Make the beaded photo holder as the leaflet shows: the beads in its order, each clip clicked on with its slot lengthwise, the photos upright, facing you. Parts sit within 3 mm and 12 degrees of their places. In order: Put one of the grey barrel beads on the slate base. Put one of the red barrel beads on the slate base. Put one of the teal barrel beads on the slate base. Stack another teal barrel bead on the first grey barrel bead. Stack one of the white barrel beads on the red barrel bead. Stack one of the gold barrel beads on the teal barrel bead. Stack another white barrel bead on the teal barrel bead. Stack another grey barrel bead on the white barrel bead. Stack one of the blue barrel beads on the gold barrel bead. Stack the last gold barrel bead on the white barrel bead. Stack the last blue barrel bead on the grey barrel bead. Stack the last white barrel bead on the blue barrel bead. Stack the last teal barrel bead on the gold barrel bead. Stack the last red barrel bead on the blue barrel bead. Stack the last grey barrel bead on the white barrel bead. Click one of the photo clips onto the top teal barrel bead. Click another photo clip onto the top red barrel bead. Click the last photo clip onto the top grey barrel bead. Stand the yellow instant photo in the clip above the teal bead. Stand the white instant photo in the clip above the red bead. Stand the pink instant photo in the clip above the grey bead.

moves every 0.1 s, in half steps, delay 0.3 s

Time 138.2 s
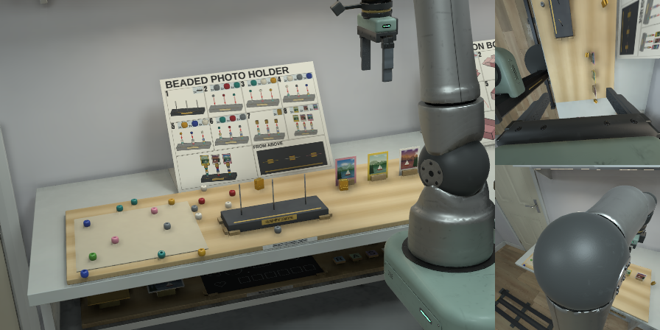C521 R566596629500600500478500598110e574517541

hold
B504500500
B516500500
B531501500
B544502500
B553502499
B557501499
B556501499
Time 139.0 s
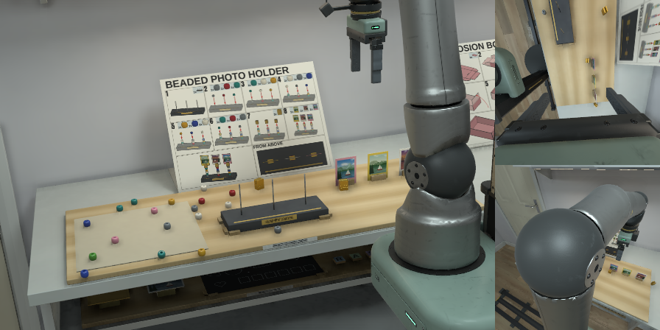C521 R555596626500600500478500598110e563517538

B550502500
B540502500
B527501500
B513500500
hold
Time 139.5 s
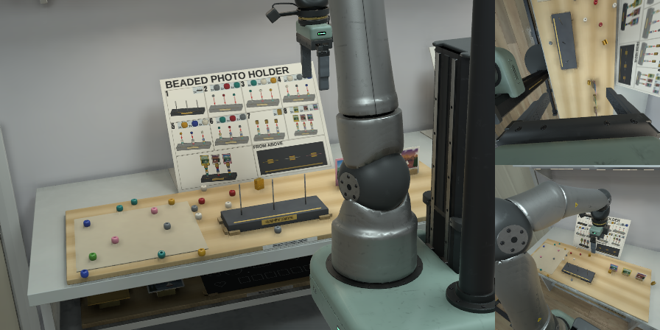C521 R527596618500600500478500598110e535517531

hold
hold
hold
hold
R488508498500506500460
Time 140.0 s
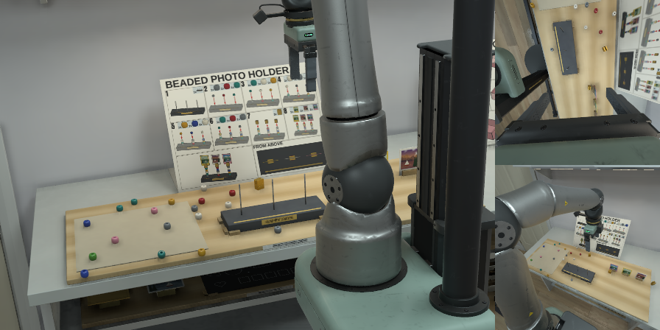C521 R524596618500600500478500598110e532517530

R473518492500514500460
R452532486500526500460
R433544480500538500460
R419554479500544500466
R415558478500548500500
R415560476500548500500
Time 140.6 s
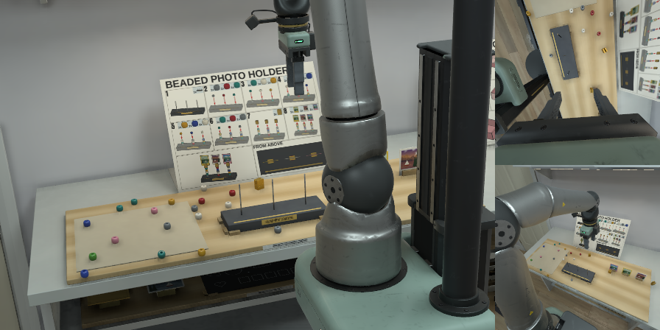C521 R516601616500600500493500600048e530517530

R415560476500548500500
R415562476500548500500
R415562476500548502500
R417564477500546502500
R417564477502546500500
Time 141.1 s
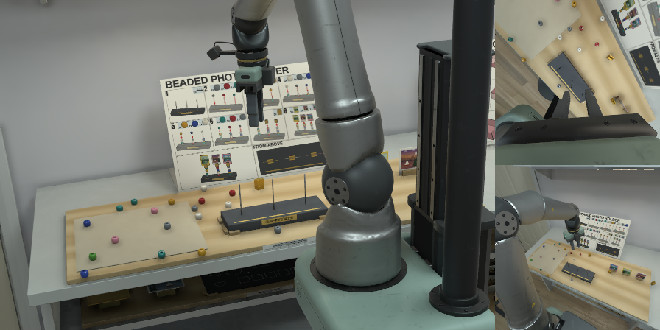C521 R493618610501600500537500593028e520520534

R417564479502546500500
R419564477500546500500
R419566479500546502500
R419568477500546502500
R423566478500544500500
